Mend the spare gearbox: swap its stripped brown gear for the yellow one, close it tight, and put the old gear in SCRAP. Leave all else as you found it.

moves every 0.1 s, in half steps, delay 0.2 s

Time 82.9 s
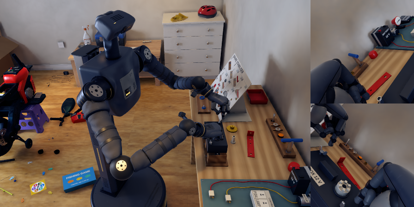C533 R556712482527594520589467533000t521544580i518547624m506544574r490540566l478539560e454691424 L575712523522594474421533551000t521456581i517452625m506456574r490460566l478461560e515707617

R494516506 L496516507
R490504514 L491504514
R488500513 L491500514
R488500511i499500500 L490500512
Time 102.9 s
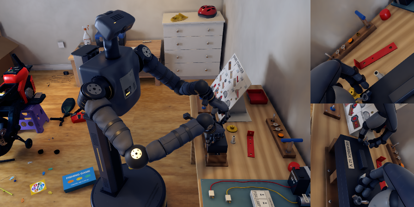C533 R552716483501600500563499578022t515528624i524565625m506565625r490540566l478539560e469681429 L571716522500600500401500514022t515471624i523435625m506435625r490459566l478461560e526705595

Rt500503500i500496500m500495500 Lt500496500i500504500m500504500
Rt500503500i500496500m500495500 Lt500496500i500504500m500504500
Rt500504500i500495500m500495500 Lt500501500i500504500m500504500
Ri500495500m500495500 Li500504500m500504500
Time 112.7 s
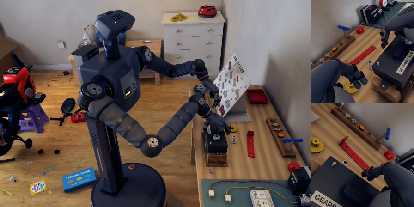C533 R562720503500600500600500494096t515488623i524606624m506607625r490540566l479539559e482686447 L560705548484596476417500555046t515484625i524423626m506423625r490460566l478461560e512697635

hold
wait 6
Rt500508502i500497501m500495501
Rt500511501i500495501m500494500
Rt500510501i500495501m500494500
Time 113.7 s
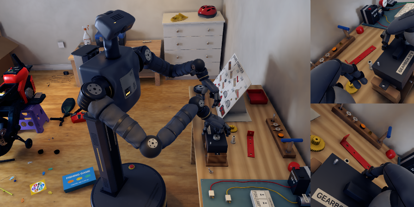C533 R562721503500600500600500494096t515489623i524605624m506606625r490540566l479539559e482686447 L560705548484596476417500555046t515484625i524423626m506423625r490460566l478461560e512697635

Rt500501501m500495500
Rt500509502i500495502
Rt501530501i499486503m500487501r500500498l500500498
Rt502550496i498477503m500479500r500500497
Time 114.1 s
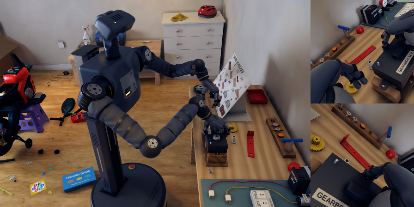C533 R562721503500600500600500493093t515493624i524602625m506600625r490540566l479539559e482686447 L560705548484596476417500555046t515484625i524423626m506423625r490460566l478461560e512697635

Rt503555492i498471503m500474498l501500497
Rm500474498r500500497
R500494500r500500497l501501498
R502482501l500500498
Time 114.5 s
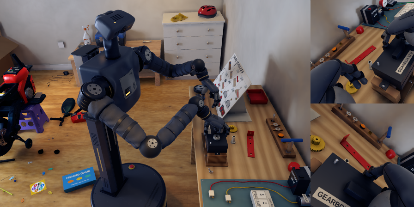C533 R562721503500600500600500493088t515498625i524601625m506600625r490540563l479539556e482686447 L560705548484596476417500555046t515484625i524423626m506423625r490460566l478461560e512697635

R502464499r500500497l500500498
R501446498
R498434493501500498500r500501497l500501498e512468489
R493434488501502498500e508468481 L499498496
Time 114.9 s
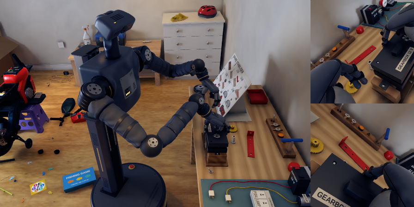C533 R562714503500600500600500493088t515498624i524601625m506600625r490540560l479540554e483683447 L560705548484596476417500555046t515484625i524423626m506423625r490460566l478461560e512697635

R481446459500504494500e486480462 L501498471
R469464430497506491500m499473498r500501498l500501498e463492443 L502496440
R459480408495508488500e442500430 L502494411
R456488399496510486500e429506426 L501494394
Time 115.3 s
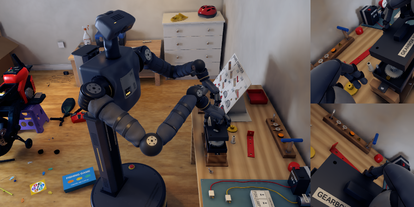C533 R558703495505600499599495491088t515498624i524601625m506600625r490541557l478541552e480679438 L560705542484596476417500555046t515484625i524423626m506423625r490460566l478461560e516698630

R454492398497512482500r499502499e417508429 L502494390
R455496402495512482500e412506433 L502494392
R455498402495512482500e407502440 L501494394
R453500402495512482500e402500445 L501498394
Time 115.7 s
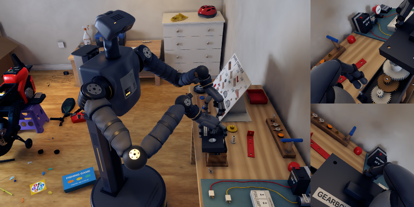C533 R549701473517598495597482483088t515498624i524601625m506600625r490543556l478541551e463680423 L561704518483596476417499555046t515484625i524423626m506423625r490460566l478461560e526702608

R453502400496512484500e401494453 L503502401
R455502400496510486500e400486459 L502508413
R462500413497508489500e410480466 L501520442
R467500429498506493500 L500530473
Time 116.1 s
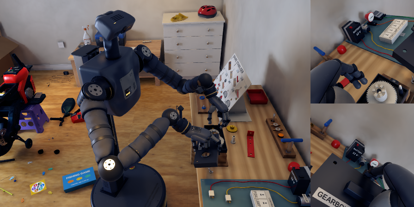C533 R539701451528595490592470475088t515498624i524601625m506600625r490543556l478541551e441679412 L561704497483596476417499555046t515484625i524423626m506423625r490460566l478461560e530701588

R481500461 L500524494
R493500488498502499500
hold
hold
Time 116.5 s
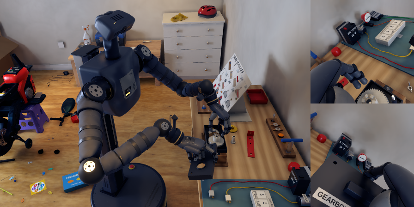C533 R535701441531594488590466473088t515498624i524601625m506600625r490543556l478541551e430676409 L561709493484596476417500555046t515484625i524423626m506423625r490460566l478461560e529703586

hold
R500498500
L499500502
L499512502
L500522500
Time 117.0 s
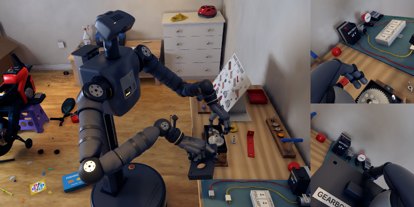C533 R535701441531594488590466473088t515498624i524601625m506600625r490543556l478541551e431676409 L561709493484596476417500555046t515484625i524423626m506423625r490460566l478461560e529703586

L500530500
L500532500
L500530500
Rt502552492m500473498 L499524502
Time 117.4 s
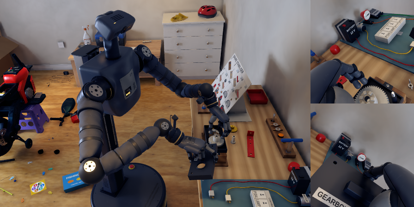C533 R535701441531594488590466473088t515498624i524601625m506600625r490543556l478541551e431676409 L561715493484596476417500555046t515484625i524423626m506423625r490460566l478461560e527705587

hold
L500504500
hold
hold
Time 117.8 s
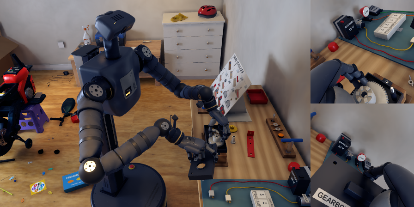C533 R535701441531594487590466473088t514498624i524601626m506600625r490543556l478541551e431676409 L562718493484596476417500555046t515484625i524423626m506423625r490460566l478461560e525706588

Lt500496500i500504500m500503500
Lt500494500i500506500m500505500
Li500506500m500505500
Lt500495500i500506500m500505500
Lt500495500i500506500m500505500
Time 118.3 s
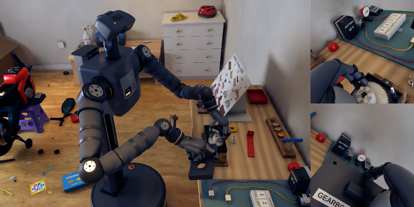C533 R535701441531594488590466473088t514498624i524601625m506600625r490543556l478541551e431676409 L562718493484596476417500555037t515479625i524428626m506427625r490460566l478461560e525706588

Lt500495500i500506500m500505500
Rt505552493 Lt500495500i500506500m500505500
Lt500500499i500501500m500505500
Lm500505500
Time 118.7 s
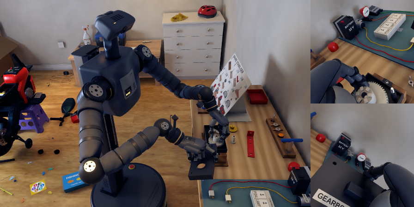C533 R535701441531594488590466473088t514498624i524601626m506600625r490543556l478541551e431676409 L562718493484596476417500555027t515475625i524434626m506433625r490460566l478461560e525706588

Lt501492498i499505498m500502499
Lt501485497i499508498m500503498r500500497l501500497
L498500501t501484497i499508498m500504498
Lt501486497
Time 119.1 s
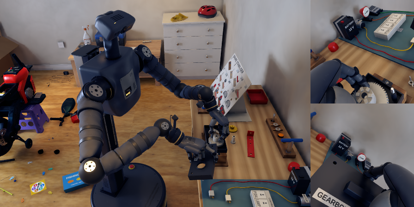C533 R535701441531594488590466473088t515497624i524601626m506600625r490543556l478541551e431676409 L562718493484596476417500555025t515474624i524435625m507434625r490460565l478461559e525706588

L500492500m499506498r500500497l501499497
L500484500
L500472500r500500497
L500464500r500499497l500500498
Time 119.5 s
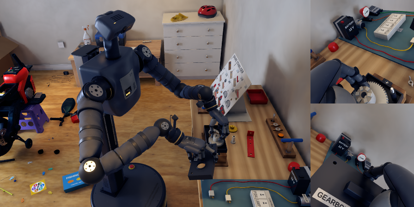C533 R535701441531594488590466473088t515497624i524601626m506600625r490543556l478541551e431676409 L562716493484596476417500555024t515473624i524435626m506434625r490460561l479460555e526706588

L500460500i499508498l500500498
L500462500t501485496i498509497m500507497r500499497l500500498
L499474502t501483495i498510497l500499498
Lt501482495m500508497r500499498
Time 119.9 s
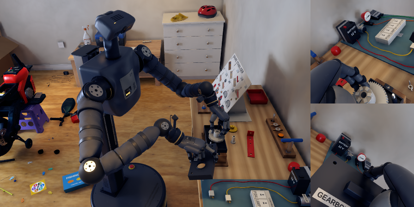C533 R535701441531594487590466473088t515497624i524601626m506600625r490543556l478541551e431676409 L561709493484596476417500555024t515473624i524435625m506434625r490459558l479460553e529703586

Lt502482495
Lr500499499l500499499
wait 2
L498474512501502498500
L498448529
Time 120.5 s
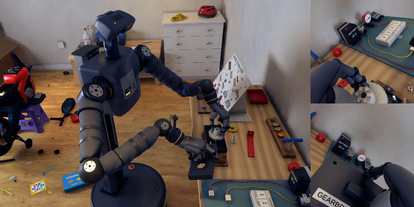C533 R535701441531594488590466473088t515497624i524601626m506600625r490543556l478541551e431676409 L561707493484596476417500555023t515473624i524435625m506434625r490458556l478458551e529702585

L496448560500504500500
L494466588499508502500e504488575
L493486605500510500500
L493498611500510500500
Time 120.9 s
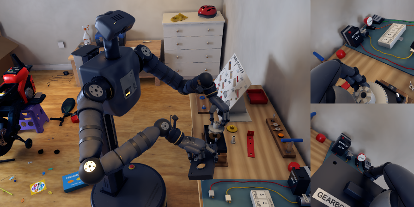C533 R535701441531594488590466473088t515497624i524601626m506600625r490543556l478541551e431676409 L561699502484596476418500557023t515473624i524435625m506434625r490458556l478458551e531699594

L493510611500510500500
L493516611500510500500
L494524609500510500500
L494532607499512502500
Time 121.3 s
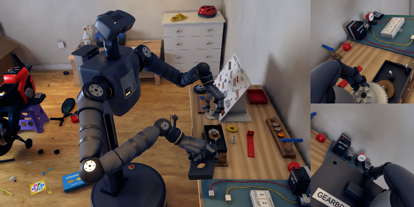C533 R535701441531594488590466473088t515497624i524601626m506600625r490543556l478541551e430676409 L560699526483596477423501563023t515473624i524435625m506434625r490458556l478458551e524699618

L494542603501512502500
L494554594502510501500e427486582
L496568582500510500500e424494563
L497582570500510500500e430500545
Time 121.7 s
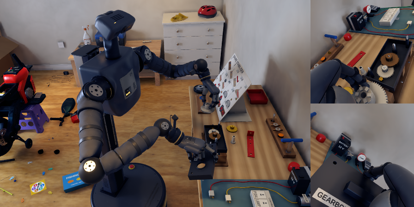C533 R535701441531594488590466473088t515497624i524601626m506600625r490543556l478541551e430676409 L558707549480596479428500569023t515473624i524435625m506434625r490458556l478458551e509695639

L497596549502508501500
L499602531502506501500
L500594515500504500500
L498578506
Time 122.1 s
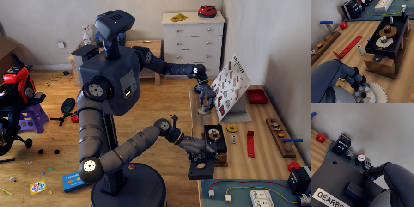C533 R535701441531594488590466473088t515497624i524601626m506600625r490543556l478541551e430676409 L558726563479596480433500574023t515473624i524435625m506434625r490458556l478458551e497697646

L499550502
L500526500
L500510500
hold
